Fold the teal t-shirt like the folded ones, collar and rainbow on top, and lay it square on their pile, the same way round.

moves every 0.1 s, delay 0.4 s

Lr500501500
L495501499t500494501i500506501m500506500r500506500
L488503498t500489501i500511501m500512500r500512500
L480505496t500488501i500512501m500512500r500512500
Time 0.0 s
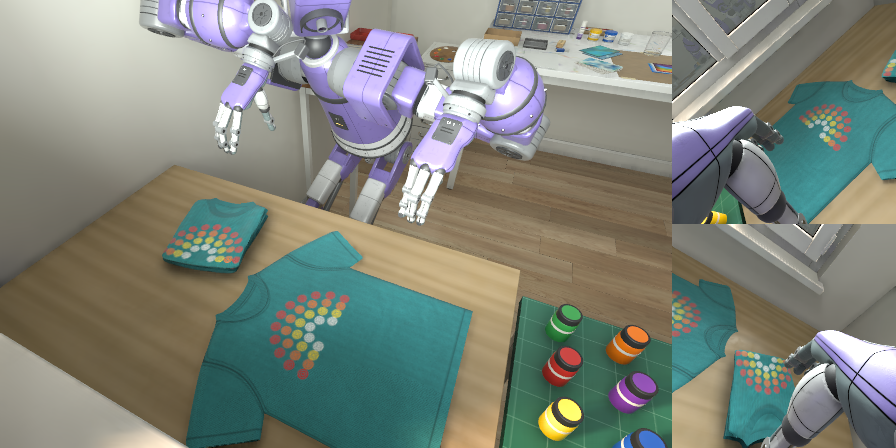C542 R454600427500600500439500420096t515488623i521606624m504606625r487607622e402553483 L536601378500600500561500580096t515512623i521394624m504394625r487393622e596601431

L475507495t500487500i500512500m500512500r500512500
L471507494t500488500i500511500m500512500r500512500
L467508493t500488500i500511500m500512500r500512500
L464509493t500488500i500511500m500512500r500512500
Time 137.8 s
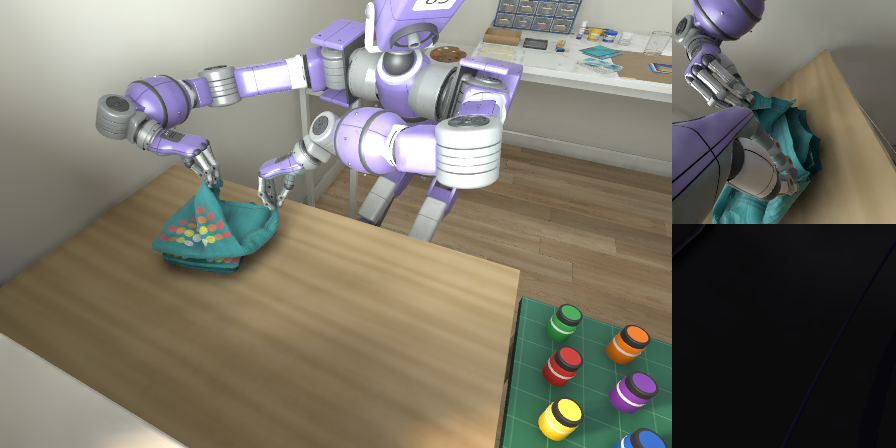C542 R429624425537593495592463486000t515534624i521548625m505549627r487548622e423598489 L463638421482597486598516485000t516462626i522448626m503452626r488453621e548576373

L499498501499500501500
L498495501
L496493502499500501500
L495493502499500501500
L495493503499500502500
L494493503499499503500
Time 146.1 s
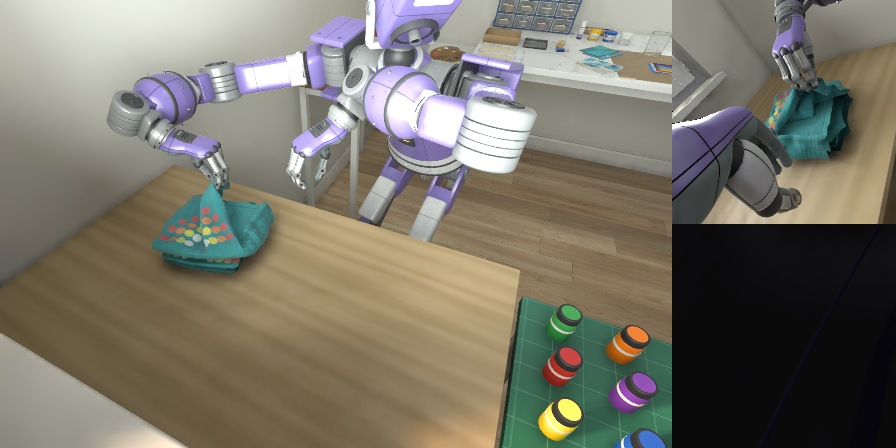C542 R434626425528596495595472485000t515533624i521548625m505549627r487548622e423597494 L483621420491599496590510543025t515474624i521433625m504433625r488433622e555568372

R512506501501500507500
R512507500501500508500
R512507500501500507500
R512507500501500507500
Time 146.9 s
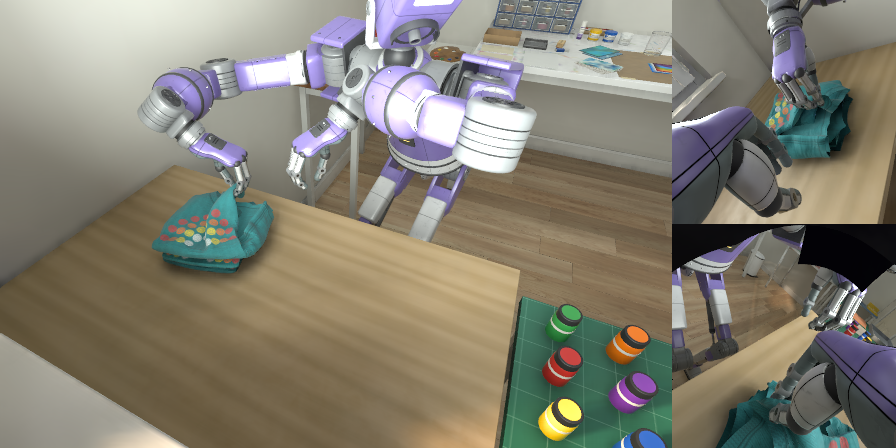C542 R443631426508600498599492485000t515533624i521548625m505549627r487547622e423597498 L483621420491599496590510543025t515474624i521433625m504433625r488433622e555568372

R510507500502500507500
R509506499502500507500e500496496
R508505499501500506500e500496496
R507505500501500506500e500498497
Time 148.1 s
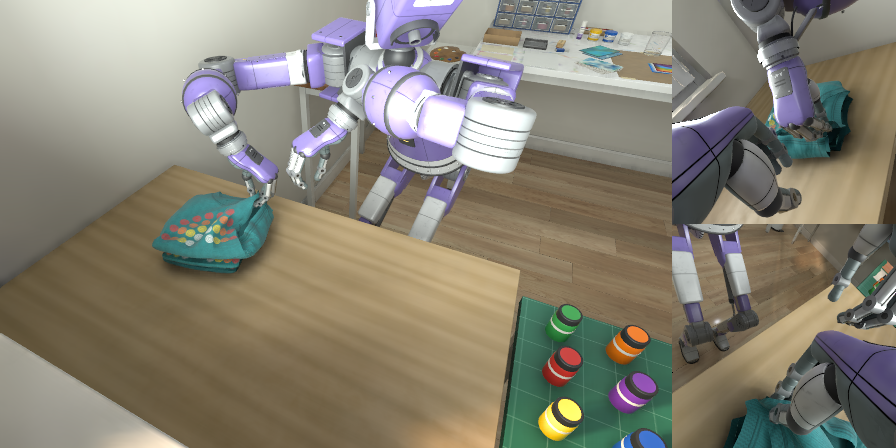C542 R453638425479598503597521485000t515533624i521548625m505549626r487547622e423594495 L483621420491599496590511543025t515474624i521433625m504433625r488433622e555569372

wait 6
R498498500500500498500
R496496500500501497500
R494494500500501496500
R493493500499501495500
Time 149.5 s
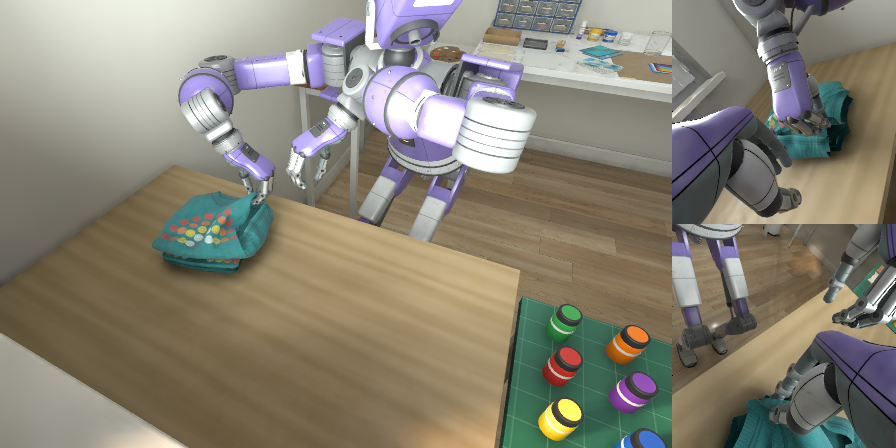C542 R451636426484599503597516484000t515533624i521548625m505549626r487547622e423594495 L483621420491599496590511543025t515474624i521433625m504433625r488433622e555569372

R488491499499502494500
R486491499499502494500
R486491498499503494500
R486490498498503494500
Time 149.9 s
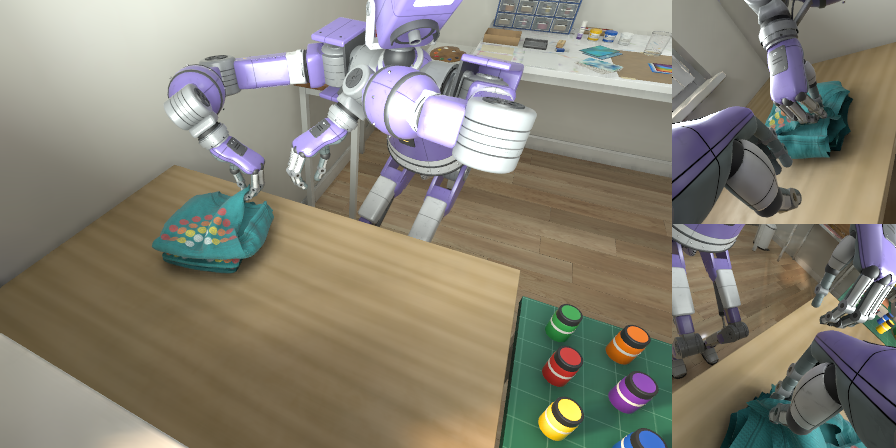C542 R447632425495600501598505481000t515533624i521548625m505549626r487547622e422595497 L483621420490599496590511543025t515474624i521433625m504433625r488433622e555569372

R485491498498503494500
R483491497499504494500
R484492497499504495500
R484493497498504495500
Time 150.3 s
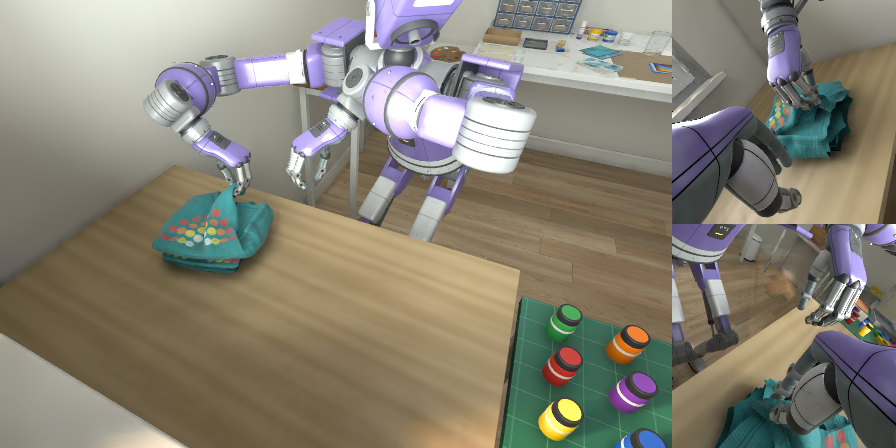C542 R441628424504600499597496478000t515533624i521548625m505549626r487547622e422595497 L483621420490599496590511543025t515474624i521433625m504433625r488433622e555569372

R484495497498504495500
R485497498499504495500
R486497497499503495500
R486497497498503496500
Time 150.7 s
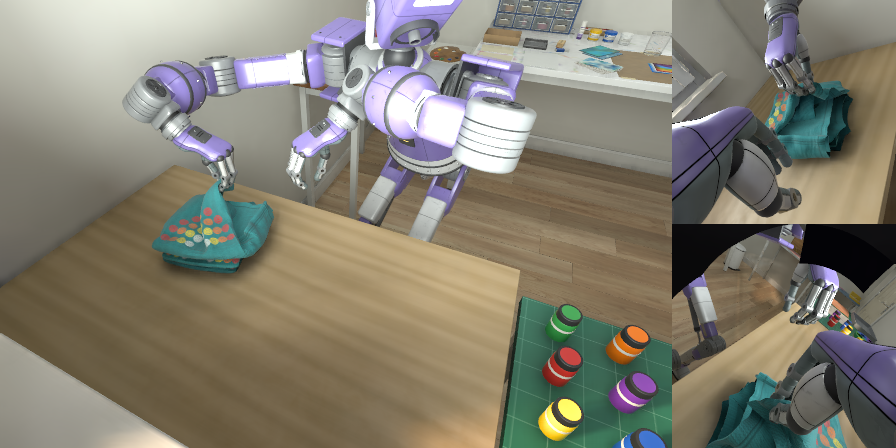C542 R435625423513599496595486472000t515533624i521548625m505549627r487547622e422595496 L483621420490599496590511543025t515474624i521433625m504433625r488433622e555569372

R486498497498504496500
R487498498499504496500
R488499498499503497500
R489499498499503497500
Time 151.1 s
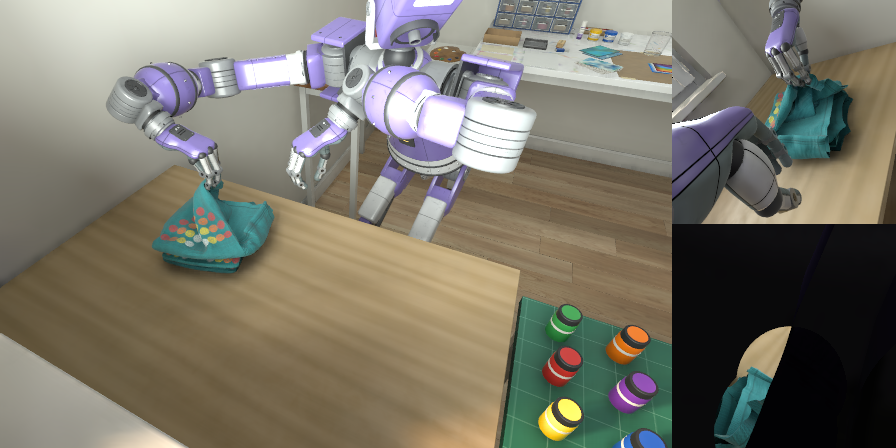C542 R429623422520598494593479469000t515533624i521548625m505549627r487547622e423595495 L483621420491599495590511543025t515474624i521433625m504433625r488433622e555569372

R491500498499502498500
R493500498499502498500
R496500499
Re500497501
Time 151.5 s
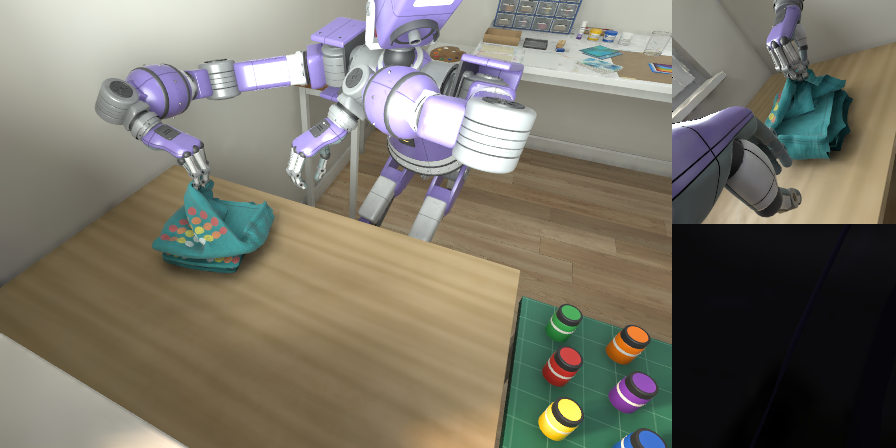C542 R424622421525596491589474464000t514533624i521548625m505549627r487547622e423595493 L483621420491599495590511543025t515474624i521433625m504433625r488433622e555569372

hold
hold
hold
hold
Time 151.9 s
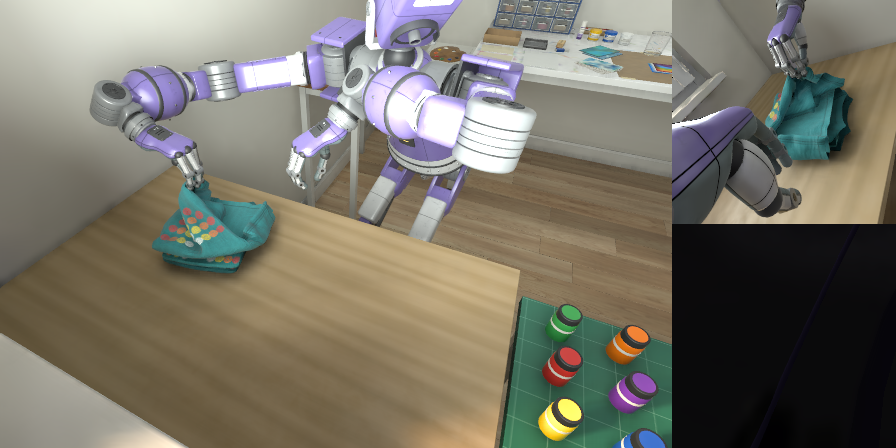C542 R421622420527596489588471462000t514534624i521548625m505550627r487548622e423596491 L483621420491599495590511543025t515474624i521433625m504433625r488433622e555569372

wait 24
L496500500499503500500
L493500500499506501500
L490501500499509501500
L489501500498510500500
L488502500498511500500
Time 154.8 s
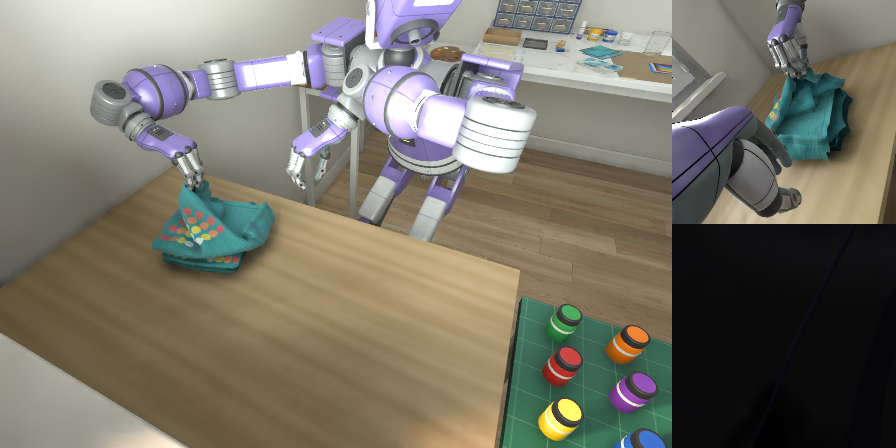C542 R421622420527596489588471462000t514534624i521548625m505550627r487548622e423595492 L483621420491599496590510543025t515474624i521433625m504433625r488433622e555568372

L488502500498512501500
L487503500498512501500
L486504500498512501500
L485505500499512500500
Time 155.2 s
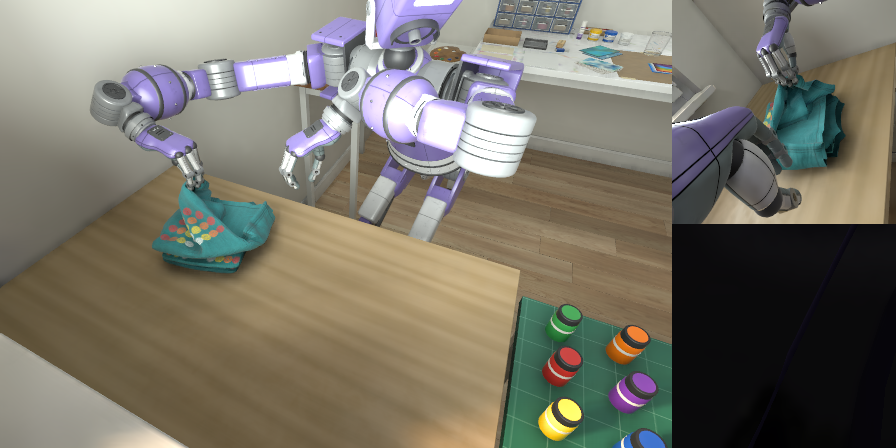C542 R421622420527596489588471462000t514534624i521548625m505550627r487548622e423595492 L479621420489599494594512532025t515474624i521433625m504433625r488433622e556570372

L485505500499512500500
L486506500498511501500
L487507501498510501500
L487508501499509501500
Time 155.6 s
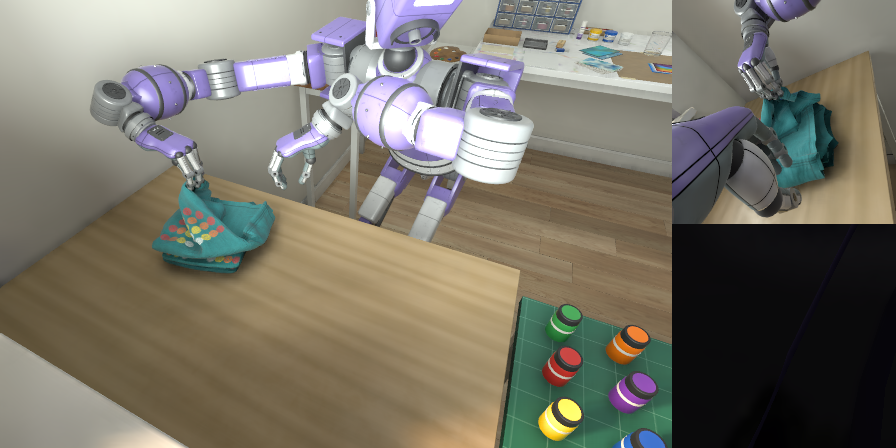C542 R421622420527596489588471462000t514534624i521548625m505550627r487548622e423595492 L473623420487599493598513514025t515474624i521433625m504433625r488433622e555573371

L488509500499507501500
L489510499499506500500
L489510500499505500500e493502502
L490509500500503500500
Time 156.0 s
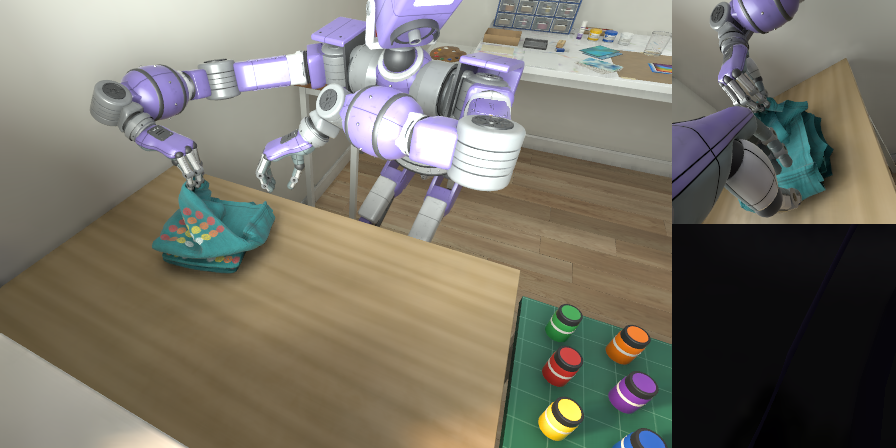C542 R421622420527596489588471462000t514534624i521548625m505550627r487548622e423595492 L466626421486599493599514495025t515474624i521433625m504433625r488433622e553576371

L491509500500502500500
L492511500
L493513500
L494514500
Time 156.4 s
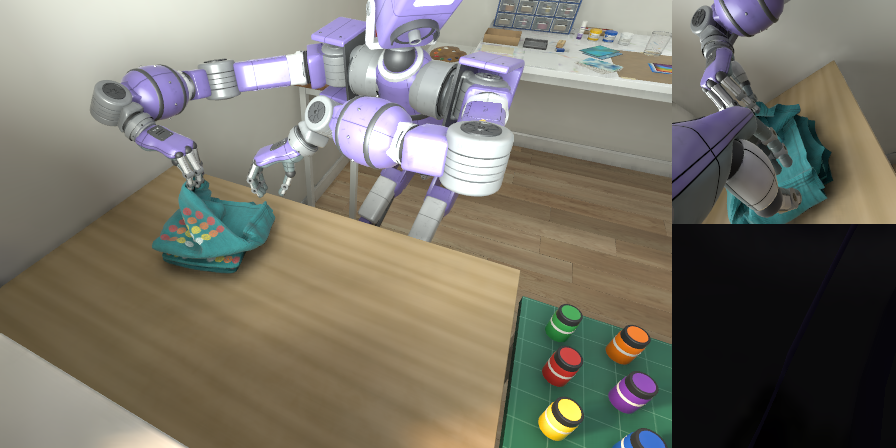C542 R421623420527596489588471462000t514534624i521548625m505550627r487548622e423595492 L461630421485599493598514486025t515474624i521433625m504433625r488433622e550578372

L495515500
L496515500
L498511500
L499506500
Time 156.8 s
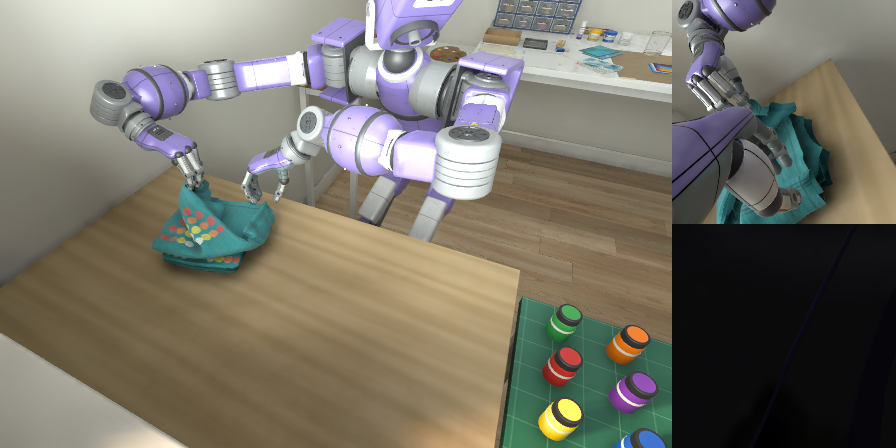C542 R421622420527596489588471462000t514534624i521548625m505550627r487548622e423595492 L458635420485599493598514485025t515474624i521433625m504433625r488433622e547582373

hold
hold
L500500500t500496500i500502500m500503500r500504500
Lt500493500i500504500m500505500r500506500
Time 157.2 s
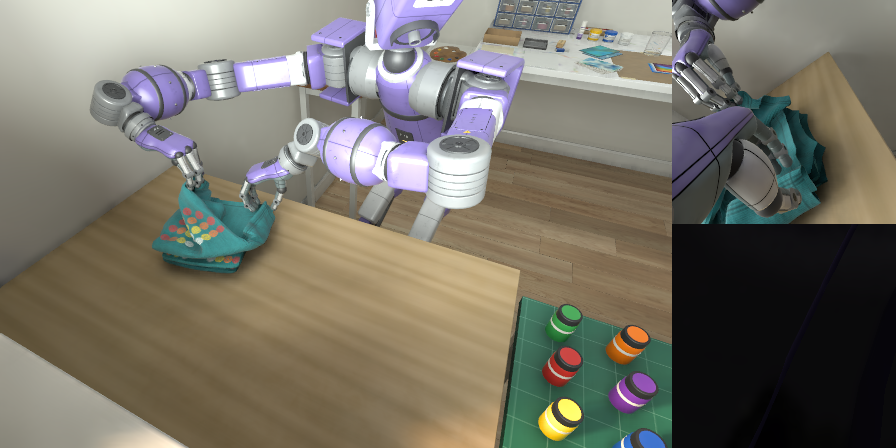C542 R421622420527596489588471462000t514534624i521548625m505550627r487548622e423595492 L457641420485599493598514485025t515474624i521433625m504433625r488433622e546586373

L500501500m500505500
Lt500495500i500504500m500505500r500506500
Lt500495500i500504500m500505500r500506500
Li500504500m500505500r500506500
Lt500495500i500504500m500505500r500506499
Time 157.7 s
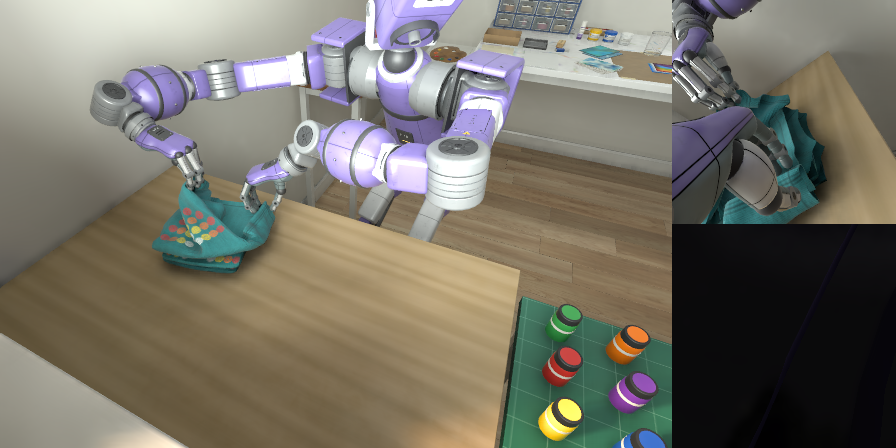C542 R421622420527596489588471462000t514534624i521548625m505550627r487548622e423595492 L457641420485599493598514485018t515469625i521435625m504437625r488437622e546586373

Lt500495500i500504500m500505500r500506499
Lt500495500i500504500m500505500r500505500
Lt500495500i500505500m500505500r500504500
Lt500494500i500505500m500506500r500505500
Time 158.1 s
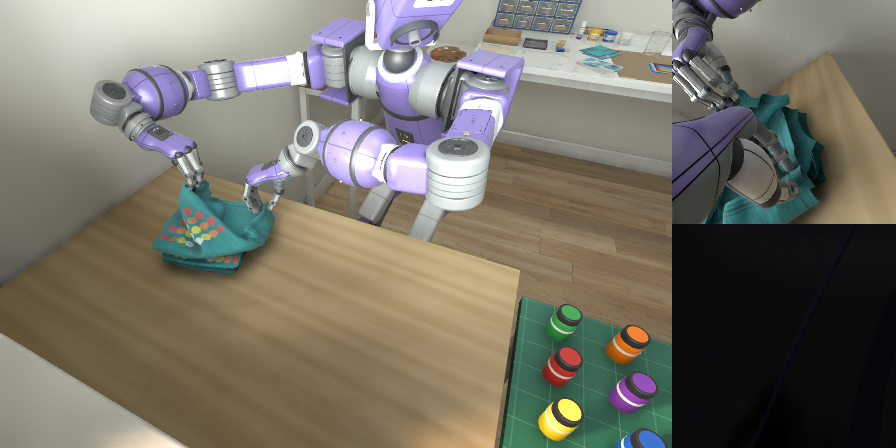C542 R421622420527596489588471462000t514534624i521548625m505550627r487548622e423595492 L457641420485599493598514485007t515464625i521440625m504443625r488444622e546586373

Li500505500m500506500
Lt500493499i500506499
Lt500497498i500508498
Lt500493498i500505499
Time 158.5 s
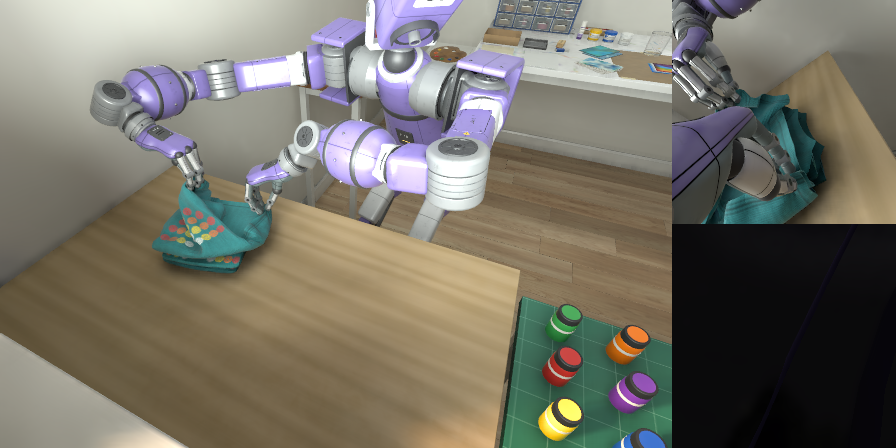C542 R421622420527596489588471462000t514534624i521548625m505550627r487548622e423595492 L457641420485599493598514485000t515459625i521444625m504448626r488449622e546586373

Lt501479493i499510496m501507496
Lt503465486i498516492m501509494
Lt504458480i497521490m502512493
hold
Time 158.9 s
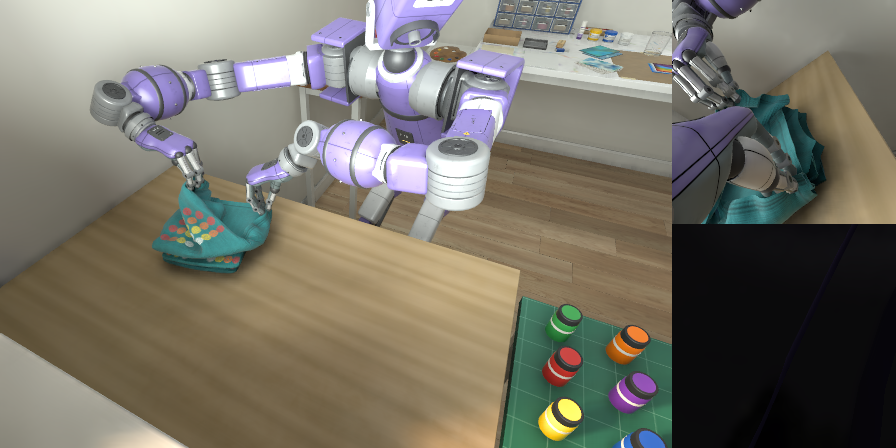C542 R421622420527596489588471462000t514534624i521548625m505550627r487548622e423595492 L457641420485599493598514485000t516460626i522446626m503451627r488453621e546586373

Li494521490
L500501500
L501502500
L501502500i498525488
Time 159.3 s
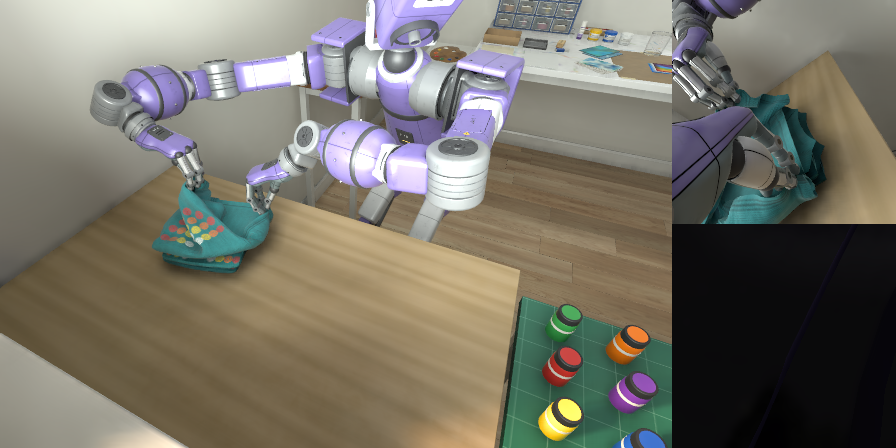C542 R421622420527596489588471462000t514534624i521548625m505550627r487548622e423595492 L457641420485599493598514485000t516455625i526447626m502453625r488453621e546586373

L501502500
L501502500
L501502500
L500502500
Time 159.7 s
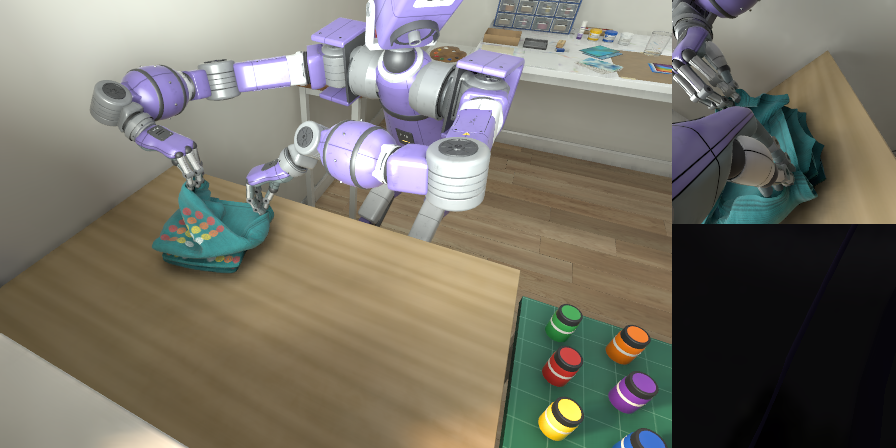C542 R421622420527596489588471462000t514534624i521548625m505550627r487548622e423595492 L457641420485599493598514485000t515452624i520443627m502452626r488453621e546586373

L500502500i497525489
L501502500
hold
hold
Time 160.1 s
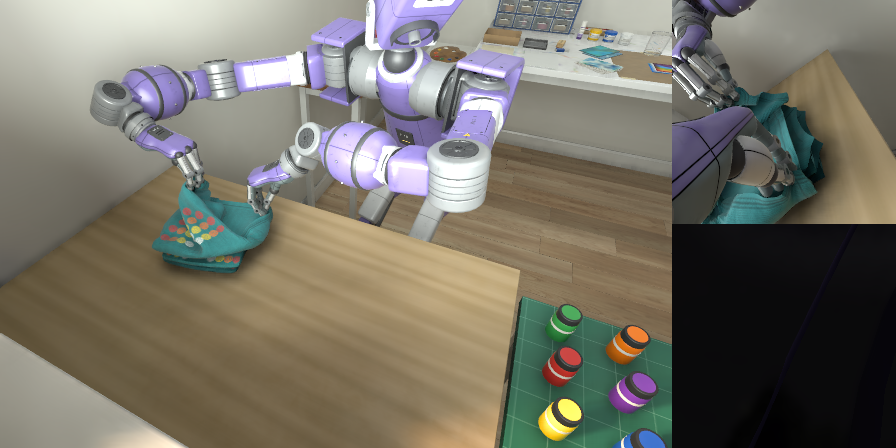C542 R421622420527596489588471462000t514534624i521548625m505550627r487547622e423595492 L457642420485599493598514485000t515452624i523443627m502453626r488453621e546587372

L499502499500500500500i499527488
hold
hold
hold
hold
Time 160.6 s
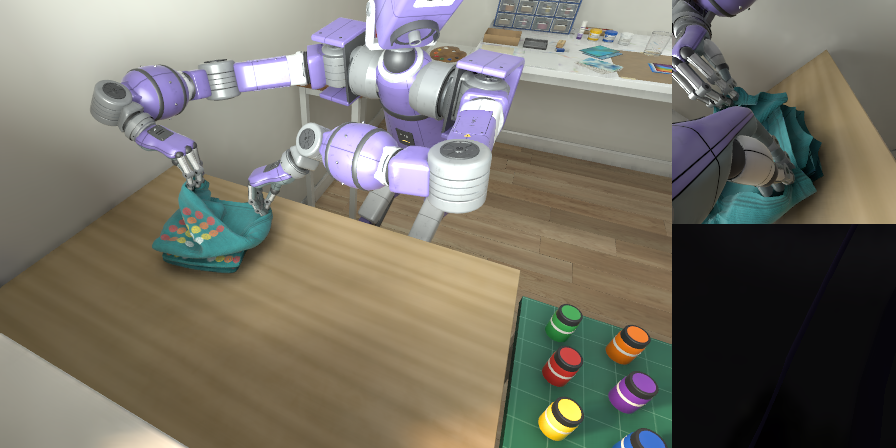C542 R421622420527596489588471462000t514534624i521548625m505550627r487547622e423595492 L457642420485599494598514485000t516451624i520442627m502454626r488453621e547587372

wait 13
L500499501500500501500
L499495501
L499492500500500501500
L499490500500500502500e500492501
L499490501500500503500
L498490501499500503500
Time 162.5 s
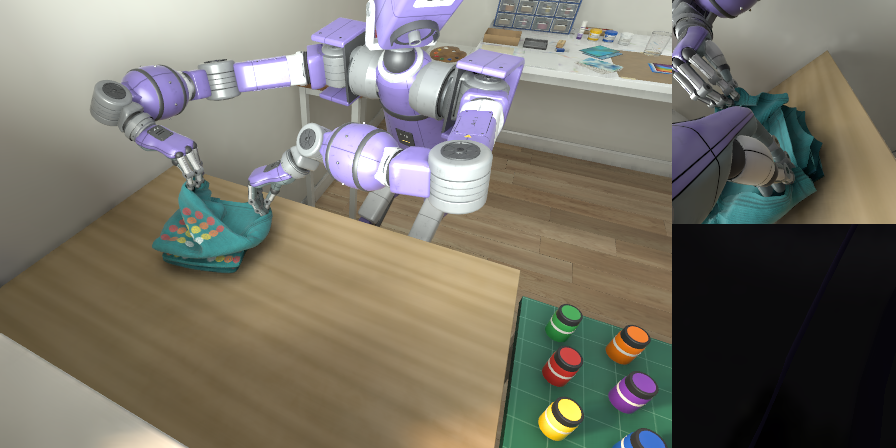C542 R421622420527596489588471462000t514534624i521548625m505550627r487547622e423595492 L457642420484598494598515485000t516451624i521442627m503455625r488453621e547587372

L497491501499500503500
L496493502500500503500
L495495503500500503500
L493496503499500504500
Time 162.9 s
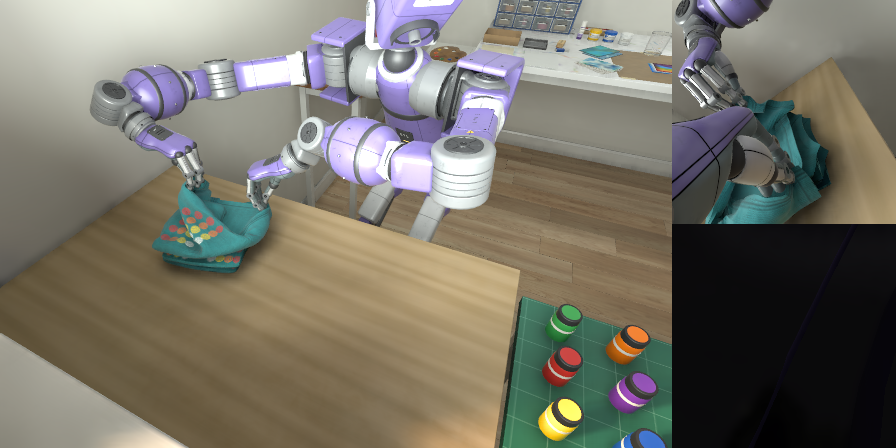C542 R421622420527596489588471462000t514534624i521548625m505550627r487547622e423595492 L457638421481598493597518485000t516451624i521442627m503455625r488453621e548585372

L491497503498499505500
L489497503498499505500
L489498503499500505500
L489499503499500505500m502507495
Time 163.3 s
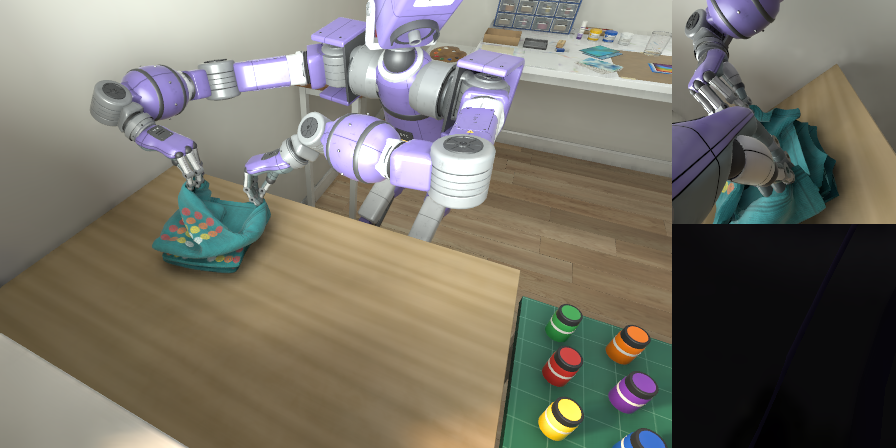C542 R421622420527596489588471462000t514534624i521548625m505550627r487547622e423595492 L454634421476597492596523485000t516450624i521442627m503455625r488453621e547585372

L489501503499499505500
L491502502499499505500
L492503502499499504500
L492504502499500504500t502469483
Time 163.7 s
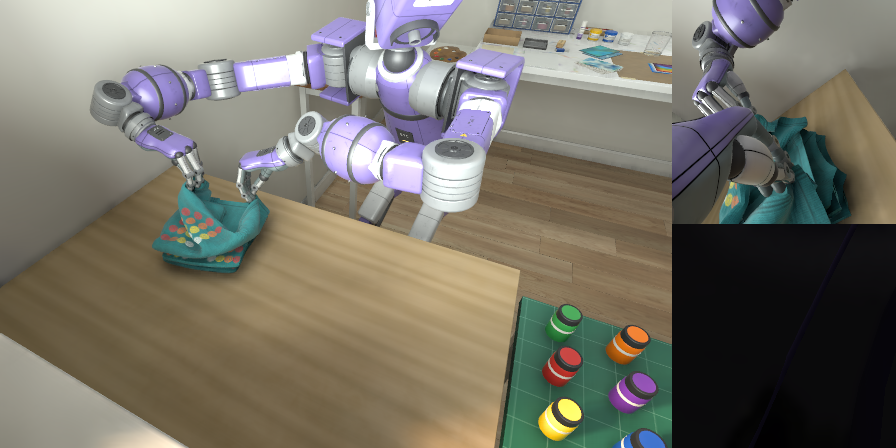C542 R421622420527596489588471462000t514534624i521548625m505550627r487547622e423595492 L450633423469595490594529485000t517450624i521442627m503456624r488453621e545587373

L493505502499500503500
L494505501499499503500
L495504502
L496503502500500502500
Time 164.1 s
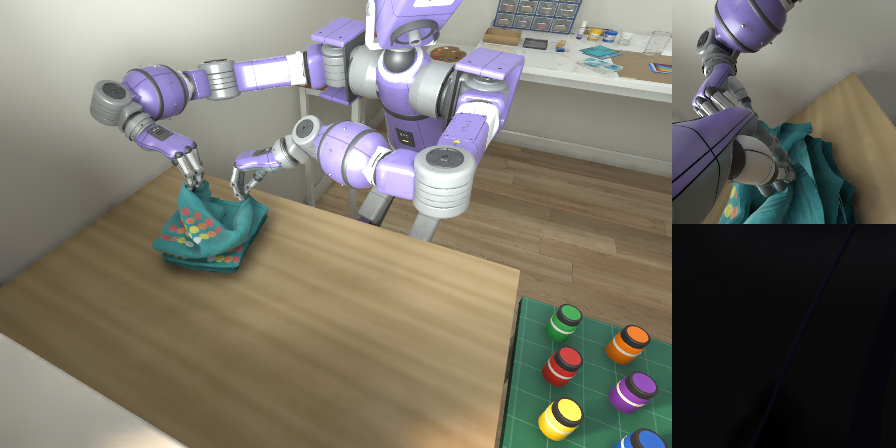C542 R421622420527596489588471462000t514534624i521548625m505550627r487547622e423595492 L445634423463592488593535485000t518450624i521441628m505455625r488453621e542591375

L498502501
hold
hold
hold
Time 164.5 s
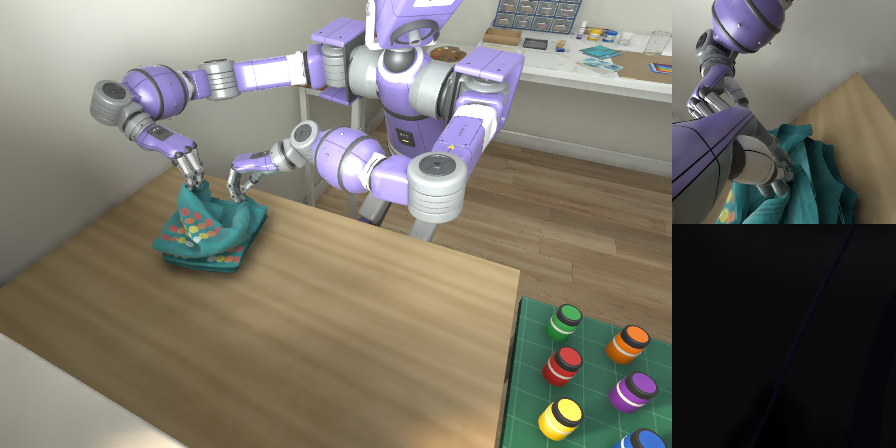C542 R421622420527596489588471462000t514534624i521548625m505550627r487547622e423595492 L443636424460591487591538486000t515448623i521441628m505461620r488453621e540595376

hold
L498500500500500501500e499497500
L497500499e498499501
L497501500499499502500e498501501
L496501500e498505502
L495501500500500502500e498505502
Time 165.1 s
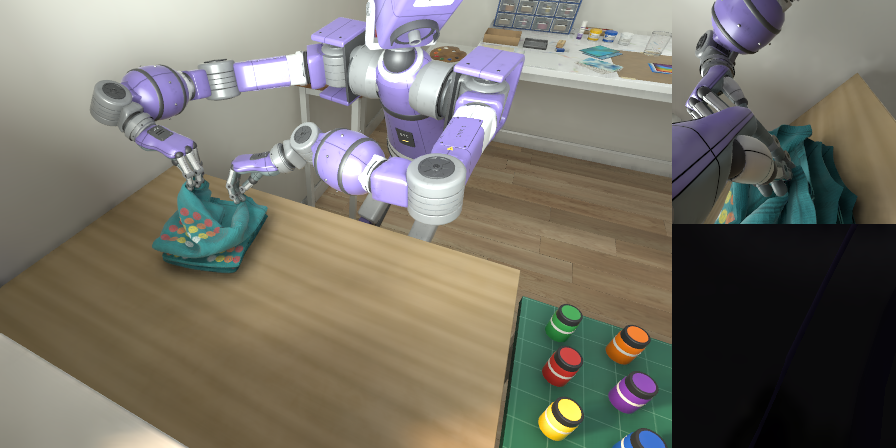C542 R421622420527596489588471462000t514534624i521548625m505550627r487547622e423595492 L442636424459590487591539485000t515447623i521441628m505461620r488453621e540596376

L495501500500500503500
L496502500
L496502500500499502500
L495502500500499503500
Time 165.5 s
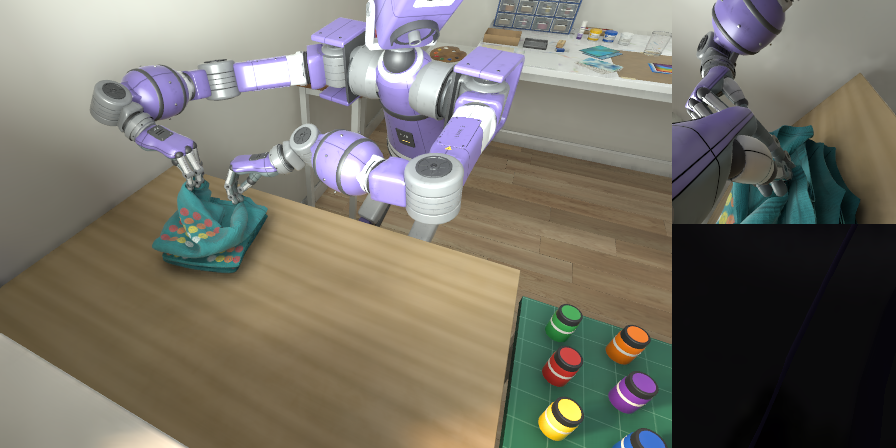C542 R421622420527596489588471462000t514534624i521548625m505550627r487547622e423595492 L441637424457589486590541486000t515447623i521441628m505461620r488453621e539596376

L495503500
L496503499500500502500
L496504500501500502500
L497504500501500502500
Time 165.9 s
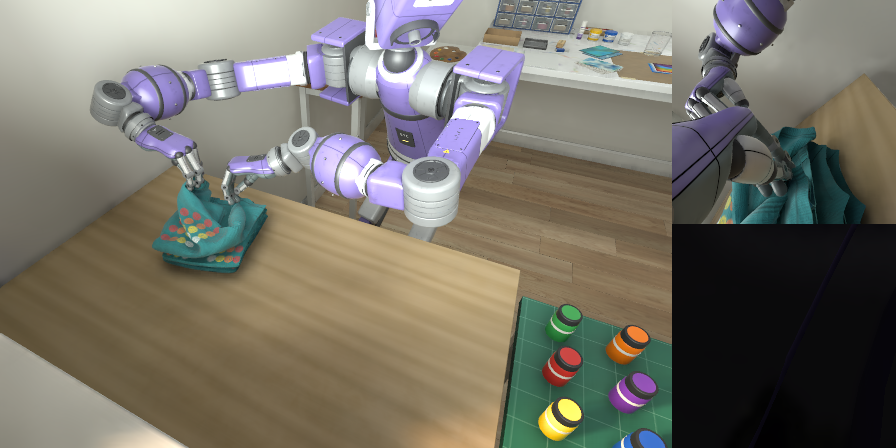C542 R421622420527596489588471462000t514534624i521548625m505550627r487547622e423595492 L439637424454588486589544486000t515447623i521441628m505461620r488453621e539599377

L497504500
L498504499500500501500
L498504500
hold
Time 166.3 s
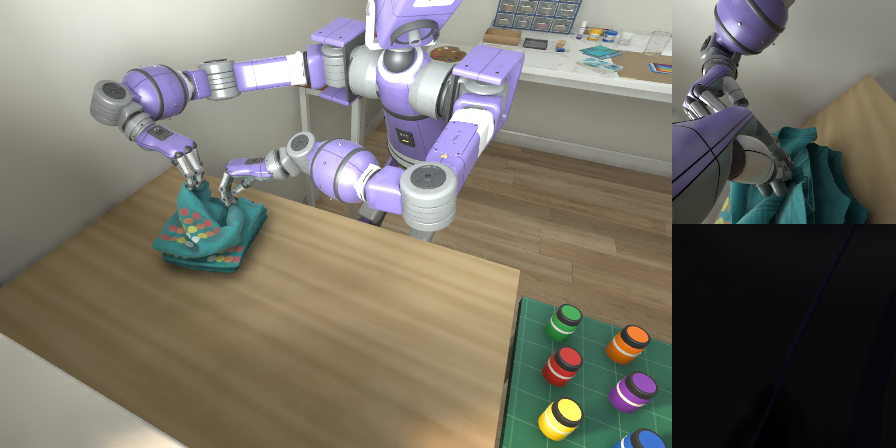C542 R421622420527596489588471462000t514534624i521548625m505550627r487547622e423595492 L437638424451586486587547487000t515447623i521441628m505461620r488453621e539602378

hold
hold
hold
Lt504476487i498524490m500499501r500498500
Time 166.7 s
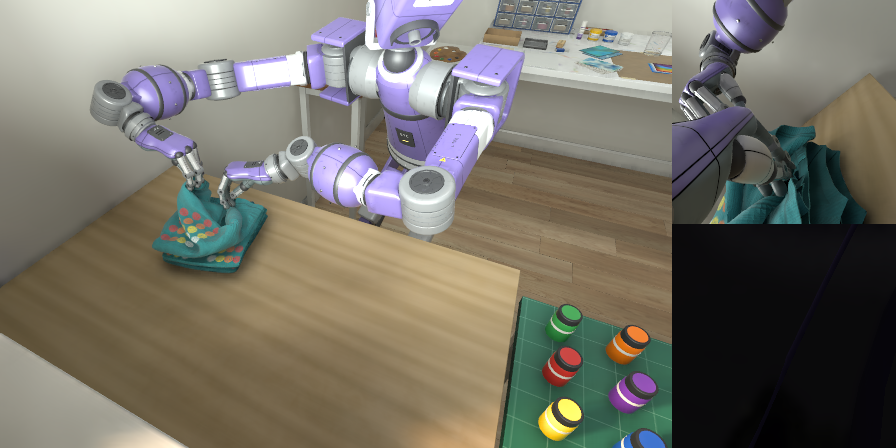C542 R421622420527596489588471462000t514534624i521548625m505550627r487547622e423595492 L435640424450586487587548487000t515447623i521441628m505461620r488453621e538604378

L499500501500500501500t502495496i499513495m499489503r499492501
L499499502t500517502i499499498m499478505r500486501
L499499502t501523503i497490500m499473507r500483501
L499499502t502525503i499489499m499477506r500489500
L498499502t499521502i498494499m500488502
L498499502500500501500t499509500i499499499
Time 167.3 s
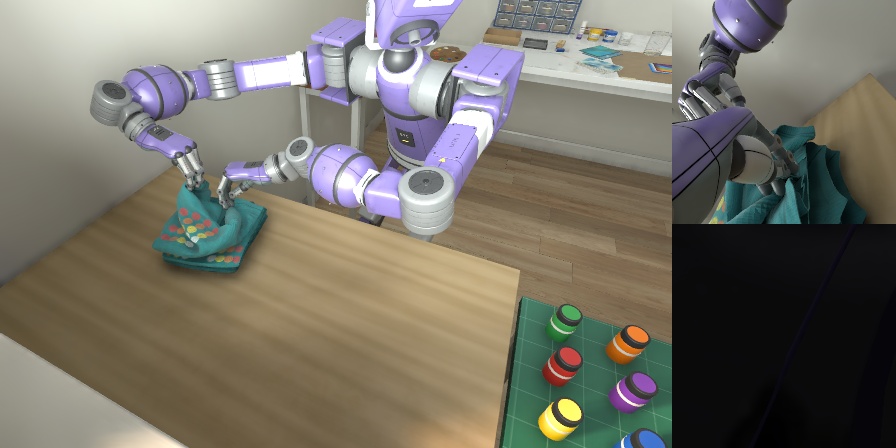C542 R421622420527596489588471462000t514534624i521548625m505550627r487547622e423595492 L435640424450585487586549487000t515444621i525445627m505459621r488451622e538604378

L498499502t499506501i499501500
L499500502t499504501
L499500502t500504501
L499500502
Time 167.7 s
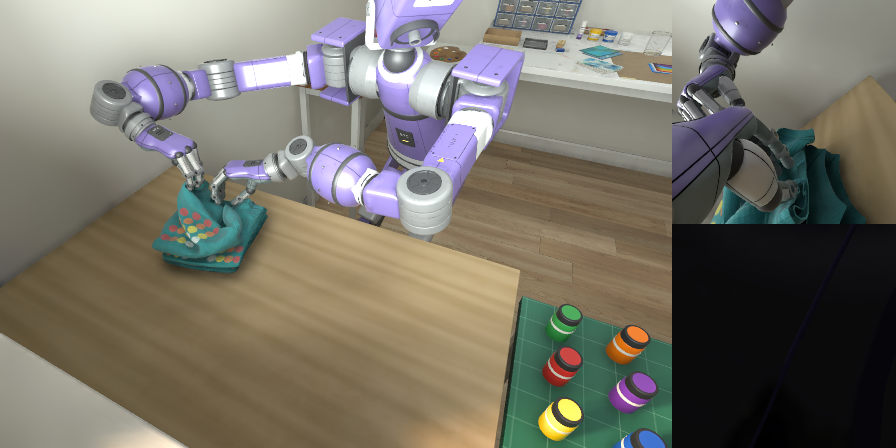C542 R421622420527596489588471462000t514534624i521548625m505550627r487547622e423595492 L434639425449585487586549487019t516469624i521434625m504436625r487435622e537605379

L499500501500501501500t501503501
hold
hold
hold
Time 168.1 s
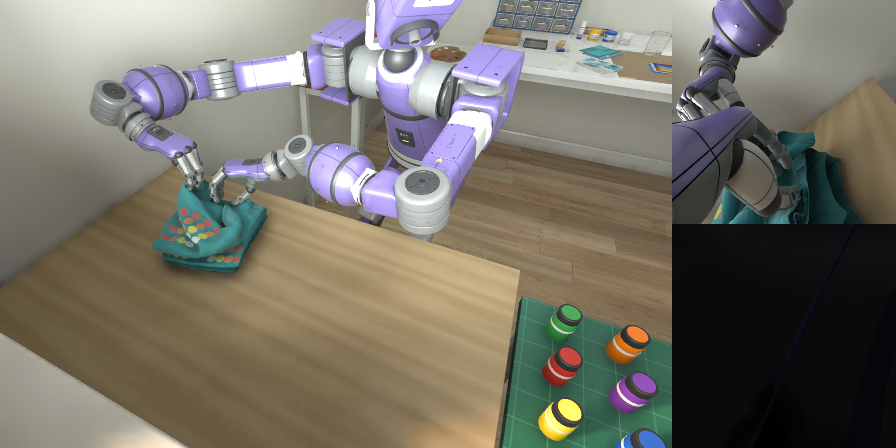C542 R421622420527596489588471462000t514534624i521548625m505550627r487547622e423595492 L434639426449585486586550486021t514471624i521435625m504435625r487435622e537605379

L500496504t502501501
L501492507
L502488509501499500500
L503487509501499499500t500498499
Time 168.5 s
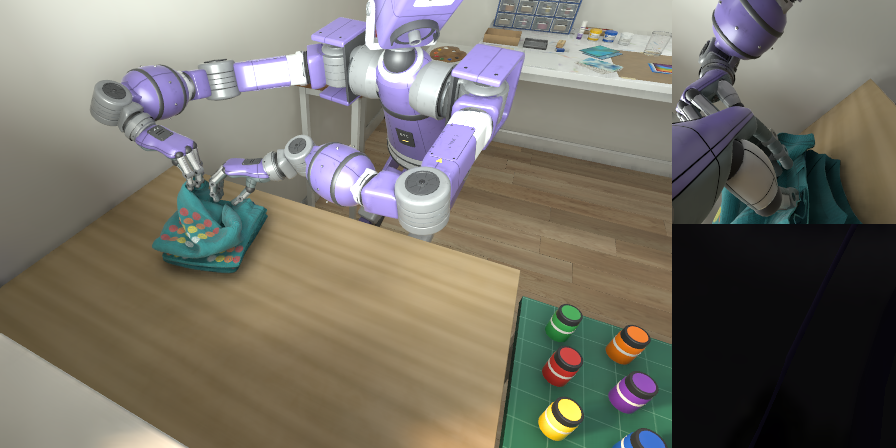C542 R421622420527596489588471462000t514534624i521548625m505550627r487547622e423595492 L434639426448584487585550486022t514472624i521435625m504435625r487435622e537605379

L505487508e496488500
L507488507500499499500
L511488505500498497500
L514488504501497496500
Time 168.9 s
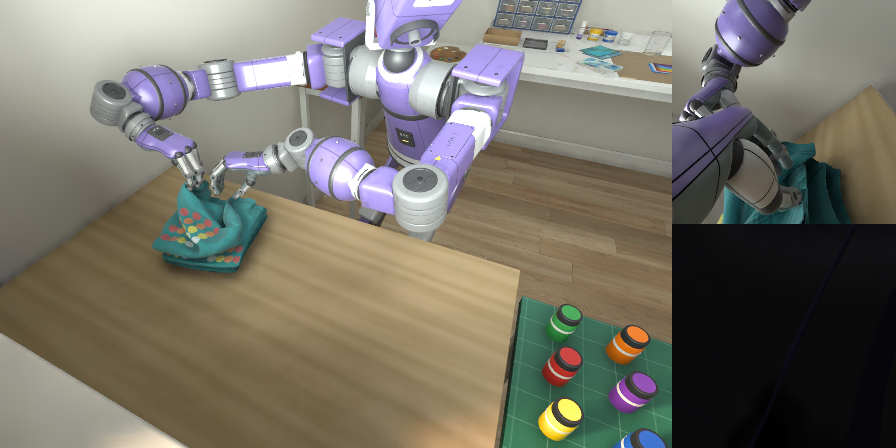C542 R421622420527596489588471462000t514534624i521548625m505550627r487547622e423595492 L434635429448585487585550487023t516473625i521435625m504435625r487435622e536604380

L517488501501496495500
L519489499501495494500
L520490498502495493500
L520492498502495493500e504484497
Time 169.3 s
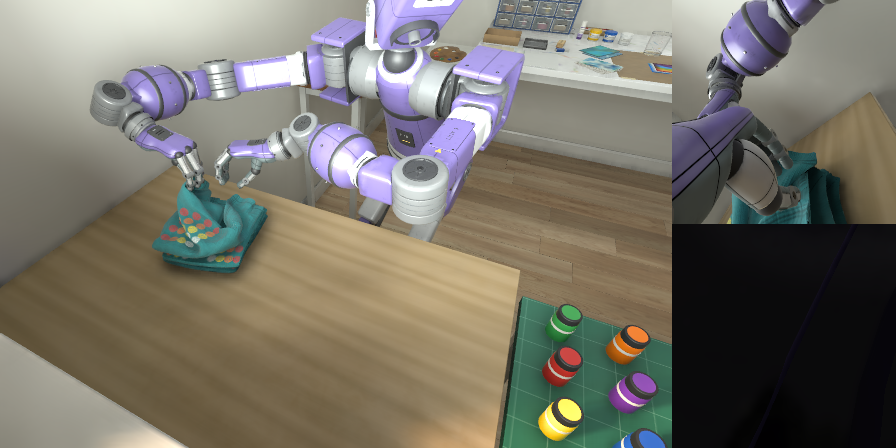C542 R421622420527596489588471462000t514534624i521548625m505550627r487547622e423595492 L438630432451586487587548489021t515471624i521435625m504435625r487435622e535599379

L520493497502494494500
L520495497502494494500
L520496496502494494500
L519496496503494495500
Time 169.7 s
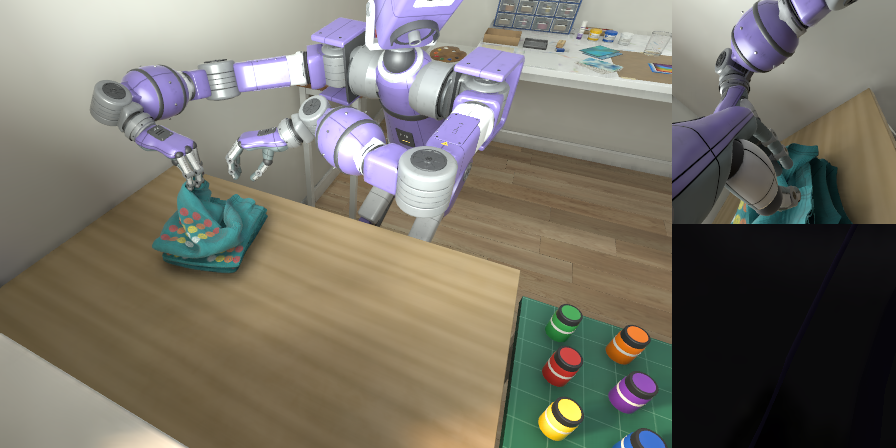C542 R421622420527596489588471462000t514534624i521548625m505550627r487547622e423595492 L447626432460591486592540496021t515471624i521435625m504435625r487435622e536594378

L520496496503494495500
L520497495503494495500
L520497494503494495500e509491495
L520497494503493495500
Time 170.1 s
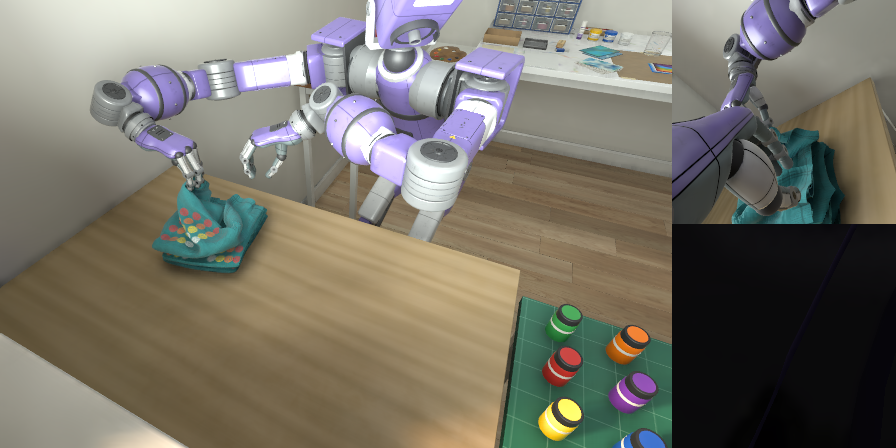C542 R421622420527596489588471462000t514534624i521548625m505550627r487547622e423595492 L457623430470594486595531507021t515471624i521435625m504435625r487435622e539589376

L519498494503493495500
L518498494504494495500
L518498493504494496500
L517499493503494497500
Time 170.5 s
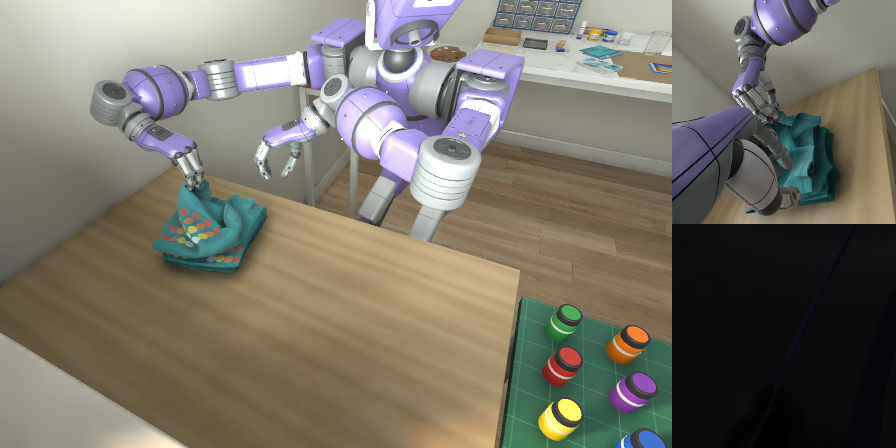C542 R421622420527596489588471462000t514534624i521548625m505550627r487547622e423595492 L467622428478597488595524518021t515471624i521435625m504435625r487435622e543586374

L516499493503494497500
L515499493503494497500
L513499493503495497500
L512499493502495497500
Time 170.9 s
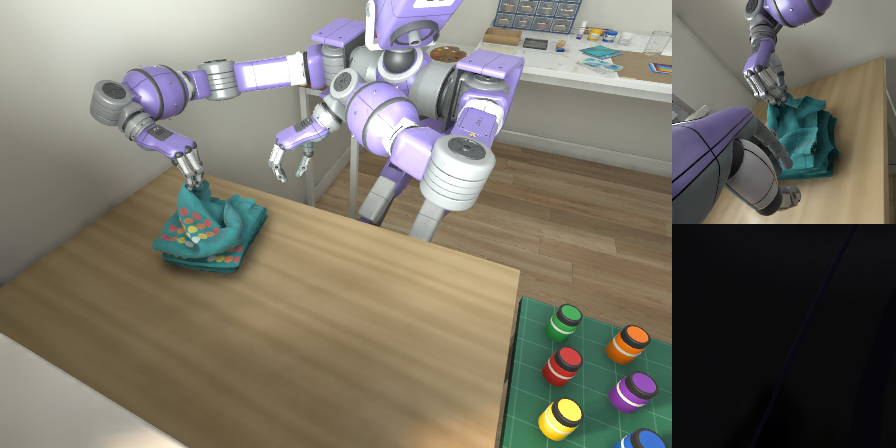C542 R421622420527596489588471462000t514534624i521548625m505550627r487547622e423595492 L475621425484598492594518528021t515471624i521435625m504435625r487435622e547586372

L510500494502496498500e509497497
L508500496502497498500e508497497
L505500497501498499500e504499499
Le501500500
